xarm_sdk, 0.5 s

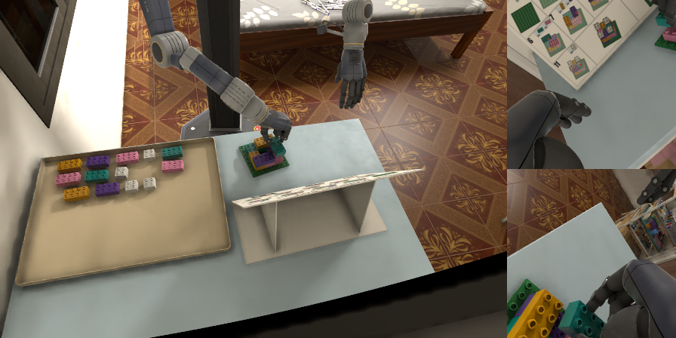R 463 193 75, 20 9 -98, -37 93 1, 14, tips 16 27 124, 16 67 126, 7 45 63, -10 43 56, -22 42 51. L 303 411 132, 0 0 -100, -100 0 0, 96, tips 15 12 123, 21 -106 124, 4 -106 125, -12 -107 122, -28 -104 102. Base. Camera 1063 81 836, -55 4 -84, 2 100 4
right.set_servo_cartesian([462.5, 193.0, 74.9, 179.7, 12.4, -158.1])
right.set_gripper_position(123)
right.move_thumb(16.0, 27.1, 124.3)
right.move_index(16.0, 66.8, 125.6)
right.move_middle(6.7, 45.0, 62.9)
right.move_ring(-10.4, 42.9, 55.6)
right.move_little(-22.0, 41.7, 50.7)
left.set_servo_cartesian([303.2, 411.0, 132.1, 179.8, 0.1, -89.9])
left.set_gripper_position(850)
left.move_thumb(15.0, 12.2, 123.0)
left.move_index(21.1, -106.0, 124.1)
left.move_middle(3.8, -106.3, 125.3)
left.move_ring(-12.5, -106.9, 121.5)
left.move_little(-28.1, -104.4, 102.2)
base.move(0.0, 0.0, 0.0)

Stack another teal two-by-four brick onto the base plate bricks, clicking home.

right.set_servo_cartesian([461.7, 190.0, 57.5, 179.6, 12.6, -158.0])
right.set_gripper_position(0)
right.move_thumb(20.2, 61.1, 110.2)
right.move_index(21.2, 34.2, 110.7)
right.move_middle(6.7, 44.6, 63.1)
right.move_ring(-10.7, 42.4, 56.1)
right.move_little(-21.6, 41.7, 50.7)
left.set_servo_cartesian([303.3, 410.8, 132.1, 179.8, 0.2, -89.9])
left.move_thumb(15.0, 12.0, 123.1)
left.move_index(21.1, -105.7, 124.2)
left.move_middle(3.8, -106.2, 125.4)
left.move_ring(-12.6, -106.9, 121.5)
base.move(-0.1, -0.1, 0.0)
